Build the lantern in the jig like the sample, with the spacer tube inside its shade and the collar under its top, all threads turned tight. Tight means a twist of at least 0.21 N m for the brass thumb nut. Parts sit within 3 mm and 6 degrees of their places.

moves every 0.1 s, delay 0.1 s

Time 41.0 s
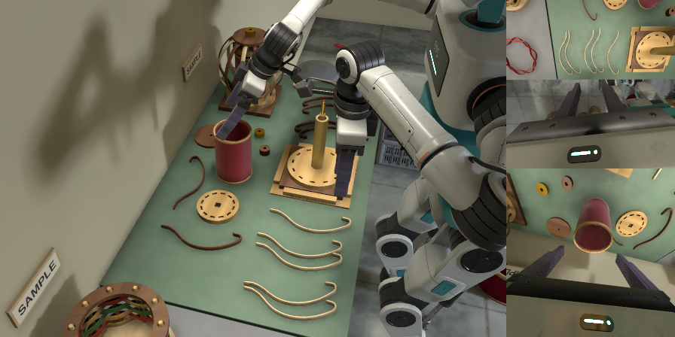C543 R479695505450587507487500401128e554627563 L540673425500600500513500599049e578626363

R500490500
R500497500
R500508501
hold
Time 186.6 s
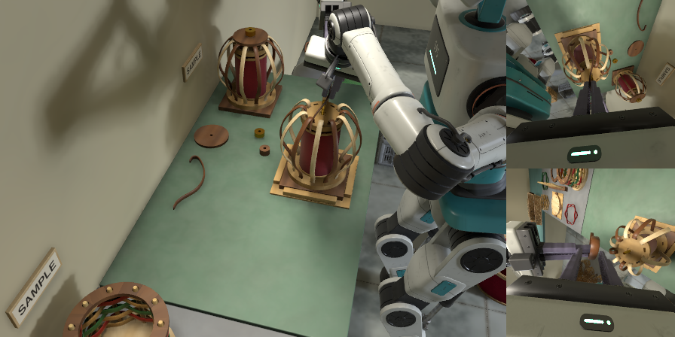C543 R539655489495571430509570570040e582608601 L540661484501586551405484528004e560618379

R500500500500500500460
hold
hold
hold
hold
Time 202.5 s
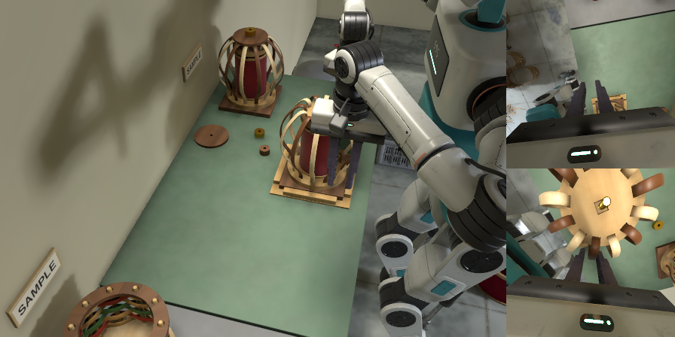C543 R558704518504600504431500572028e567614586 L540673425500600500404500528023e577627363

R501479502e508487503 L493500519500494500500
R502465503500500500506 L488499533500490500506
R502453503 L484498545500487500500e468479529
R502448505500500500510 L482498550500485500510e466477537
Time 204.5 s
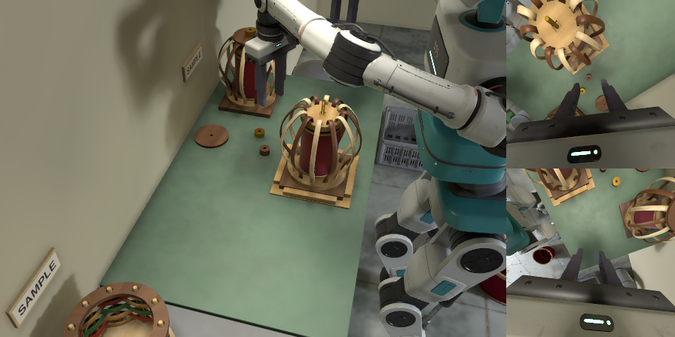C543 R559673574500600500430500572038e613624623 L507692520501600499432500426052e542624455

L494553513500490501500
L496553508500492501503
L498552504501493501500
L498543501501494501500
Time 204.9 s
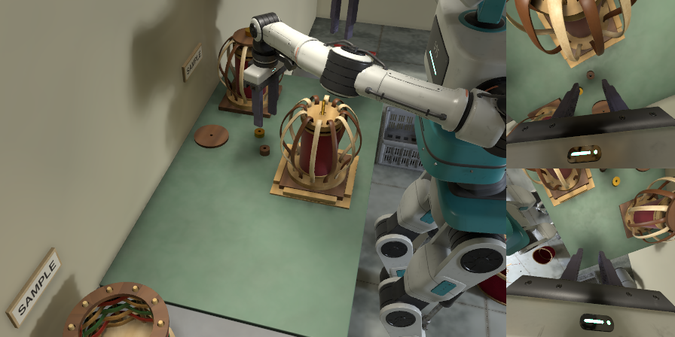C543 R559673574500600500430500572038e613624623 L505715525501600500444500417055e542637461

L499529500
L500516500500498500500
L500506500500499500500
L500501500
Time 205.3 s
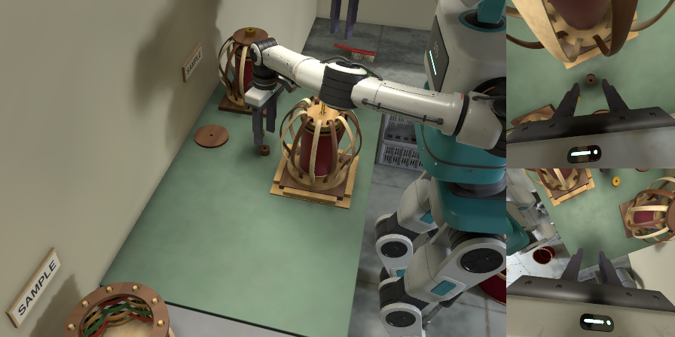C543 R559673574500600500430500572038e613624623 L505726525500600500448500414055e542642462

hold
hold
hold
L500509499
L501518499500500500495
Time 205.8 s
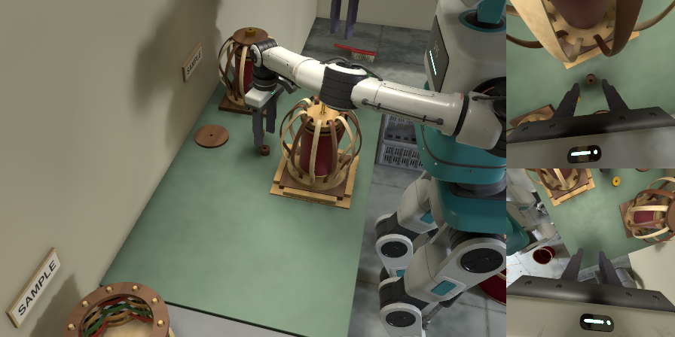C543 R559673574500600500430500572038e613624623 L505728525500600500448500415055e542643462

L501522499
L500521500500500501490
L500517500
L500513500500500500500
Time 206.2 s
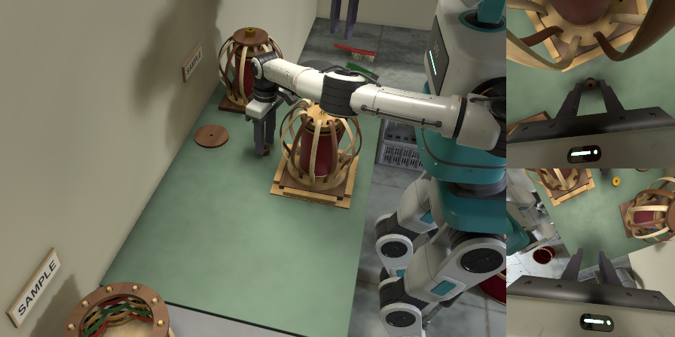C543 R559673574500600500430500572038e613624623 L505737525500600500448500414045e543648463

L500507500
L500504500500500500460
L500501500500500500460
L500501500500500500471
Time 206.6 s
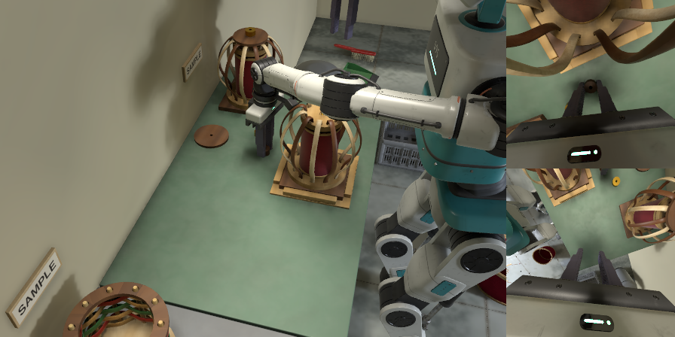C543 R559673574500600500430500572038e613624623 L505739525500600500448500414028e543649464

hold
L500498500
L500488500
L500475500
L500461500
L500453500
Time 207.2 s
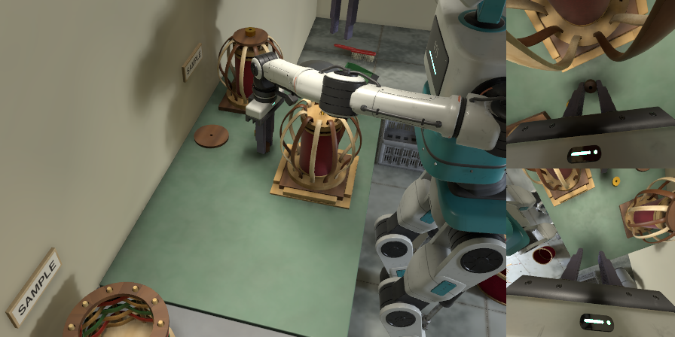C543 R559673574500600500430500572038e613624623 L505731525500600500448500415028e542643462

L500449500
L501449500
L501449499
L502450498e504471498
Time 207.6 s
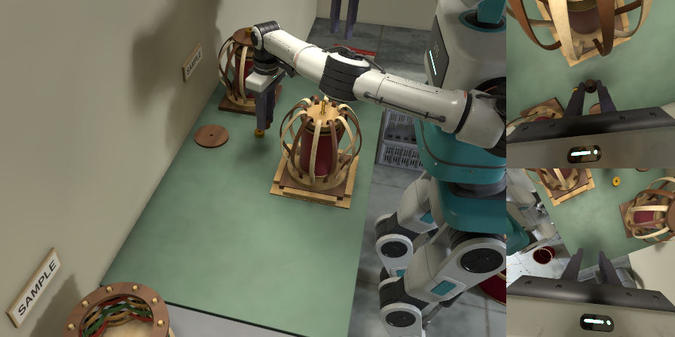C543 R559673574500600500430500572038e613624623 L506706525500600500448500414028e542631459

L507451496
R498501499501499500514 L512452493
R487502496502494501500 L518456488
R474503492503488503536 L524460483
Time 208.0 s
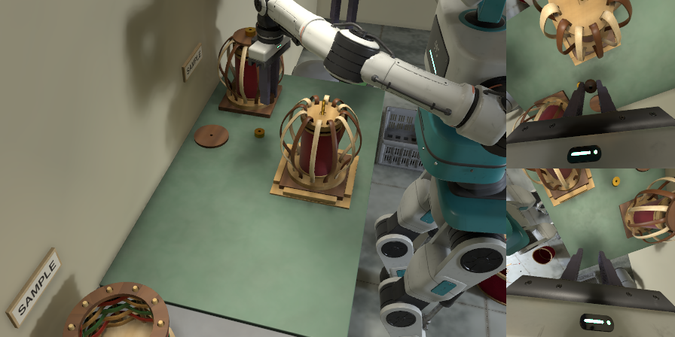C543 R558673574500600501429499571038e610623623 L509687522499600500448500414028e544617454

R460504487505481504500e469485485 L530466479
R451505484506477505535e463483480 L534471477
R447505483507475506500 L536475475
R446506483507475506517 L537478475
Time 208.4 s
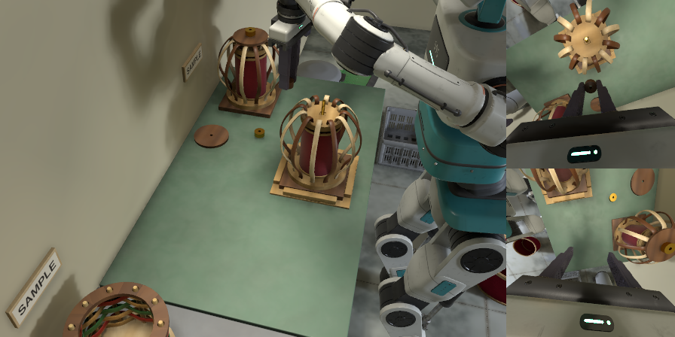C543 R537676567492599509410489542097e595617615 L525671512499600500448500415028e545606439

R446506482507475506500 L537480476
R445506482507474506511 L534482478
R445506483508474505500e469496472 L525487483
R446505483509475505505 L515493489
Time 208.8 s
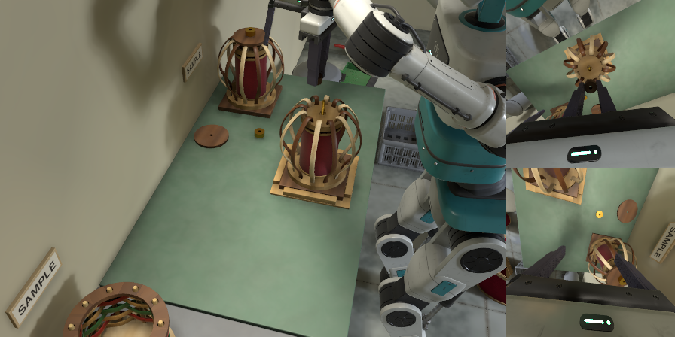C543 R513678559481597514402480503123e579616603 L539664502499600500448500415028e549599427

R446505483511476504500 L507497496
R446506483512476503500
R445507483512476503500 L500500500
R446508484512476503500
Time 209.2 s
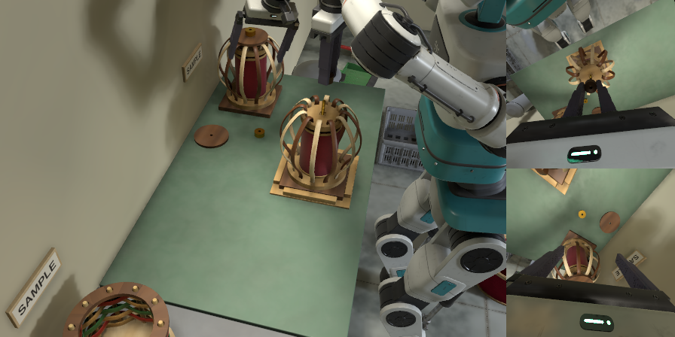C543 R493680553472594521407479469128e566617587 L541663501500600500448500414028e549599427

R449515484513476503500
R453524485513476503500
R461535488512478503500
R470544492511481503500
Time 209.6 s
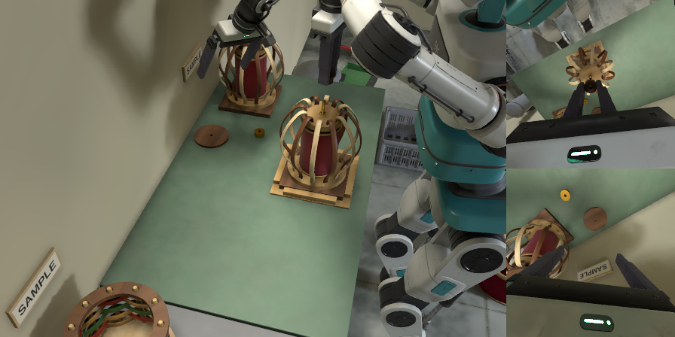C543 R471689546461588526425486435128e557625572 L540663501500600500448500414028e549599426

R481550496510484502500
R490553498508487501500
R496553499507490501500
R499549501506492501500
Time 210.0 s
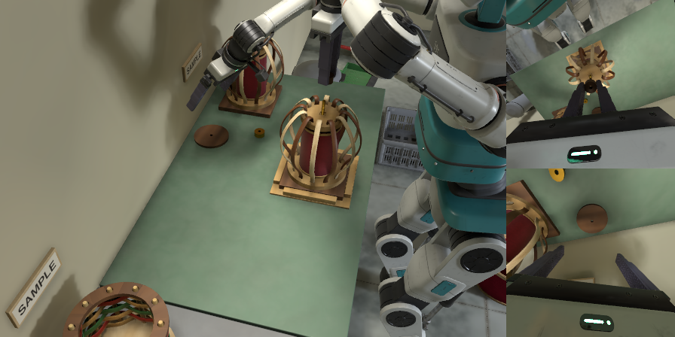C543 R464711544454584529442496419128e554637568 L540663501500600500448500414028e549599426

R500536501504494501500
R500522500502496501500
R500510500501498500500
hold
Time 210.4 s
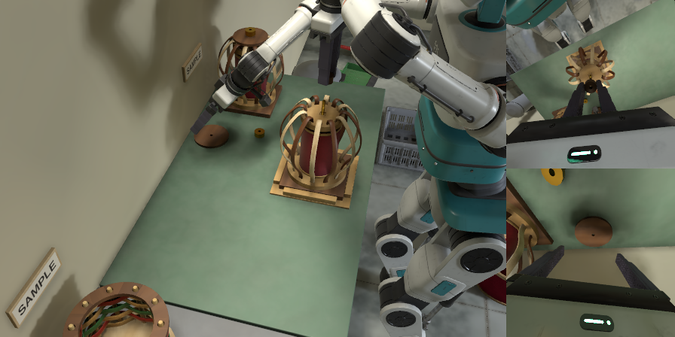C543 R464725544451582529449500414128e553643567 L540663501500600500448500414028e549599426

hold
hold
hold
R500508499 L500511500e499501500
R501517499500500500496 L500522500e497505499
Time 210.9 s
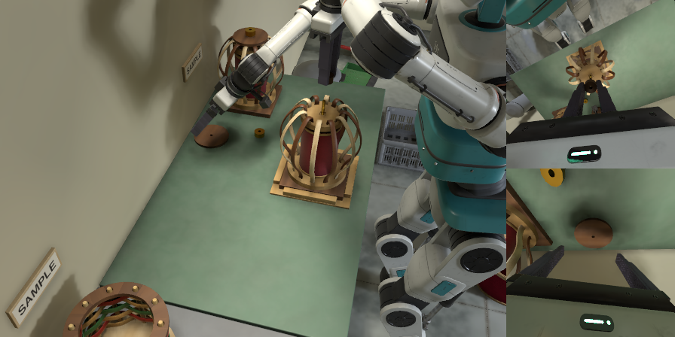C543 R464726544451582529449500414128e553643566 L541664501500600500448500414028e549599426

R501523499 L499526500e495508499
R500522499500500500492 L499523500
R500517499 L500517500
R501512499 L500512500
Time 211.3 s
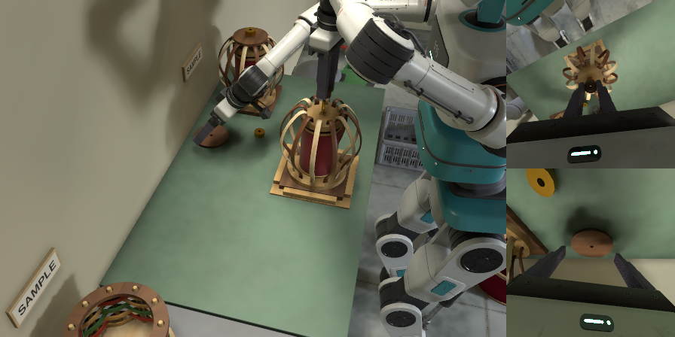C543 R464735544451582530449500414120e553649564 L540674501500600500448500414028e547602426

R500507500 L500513500
R500504500 L500516500
L500518500
L500519500
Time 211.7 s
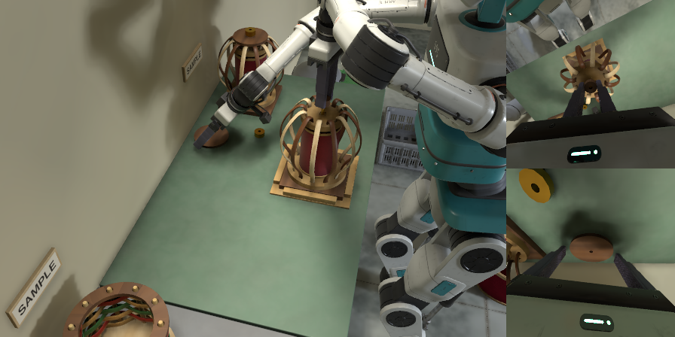C543 R464737544451582529449500414120e553650564 L540682501500600500448500414028e545605427

R500500500 L500516500
L500512500
L500507500
hold
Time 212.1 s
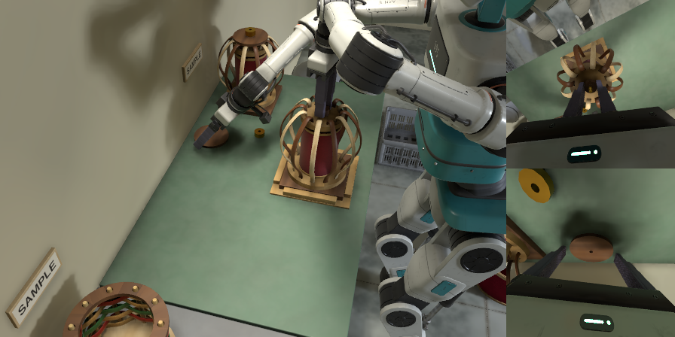C543 R464737544451582529449500414120e553650564 L540686501500600500448500414028e544607427

hold
L500501500500500500511
hold
hold
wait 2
